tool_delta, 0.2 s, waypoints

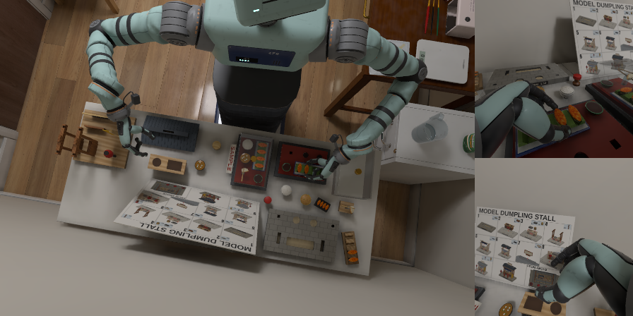R -272 938 169, 62 75 -24, -36 0 -93, 26, tips 13 12 104, 12 66 105, 5 36 62. L 259 1135 117, -70 70 11, 16 1 99, 20, tips 13 -17 104, 13 -62 105, 5 -37 61. Base. Camera 1184, 0 99 14, 100 0 0

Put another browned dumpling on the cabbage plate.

R500500500500500500501t500500500i500500500m500500500 L500500500500500500499t499501500m500500500 B500500500
